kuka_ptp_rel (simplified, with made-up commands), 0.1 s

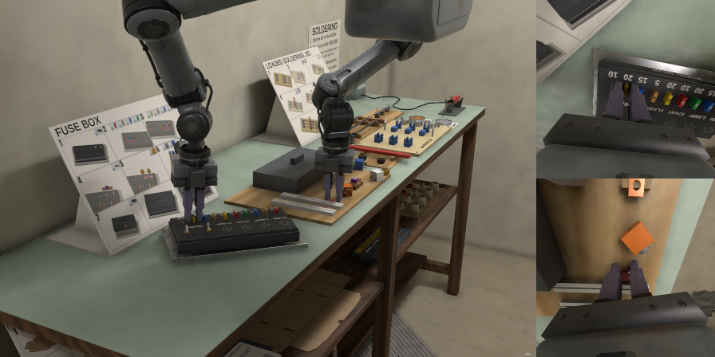R joints 26 45 -81 109 -59 -51 33, 222 -184 22, 0 0 -100, -98 -22 0, 19. L joints 76 28 -125 94 -50 -17 -71, 403 181 63, 3 3 -100, -71 -70 -4, 14. Torso joints 632. Base. Camera -436 1377 649, 45 -83 -33, -88 -48 1

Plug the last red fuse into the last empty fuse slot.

R: PTP_REL {A1 0.29, A2 0.26, A3 0.38, A4 0.54, A5 -1.07, A6 0.21, A7 0.77}
R: GRIP(15.0)
L: PTP_REL {A1 0.54, A2 0.31, A3 0.21, A4 0.79, A5 -0.56, A6 0.02, A7 0.38}
L: GRIP(20.0)
